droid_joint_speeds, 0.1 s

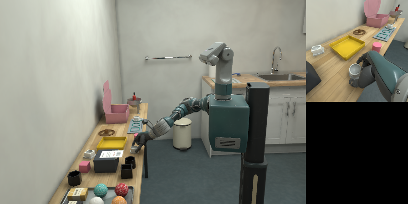R joints 62 56 -85 127 14 -84 146, 533 -156 850, 52 35 -78, 57 -82 1, 38, tips 15 10 124, 15 83 126, 6 44 74, -10 40 66, -22 39 60. Torso joints 629. Base. Camera 109 1133 1501, 22 -94 -27, -97 -22 -4

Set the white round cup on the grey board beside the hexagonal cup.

[-0.02, -0.02, 0.00, -0.07, -0.02, 0.05, -0.01, 0.66, 0.000, 0.014, 0.000, 0.000, -0.023, 0.000, 0.000, 0.000, 0.000, 0.000, 0.000, 0.000, 0.000, 0.000, 0.000, 0.000, 0.000, 0.000, 0.00]
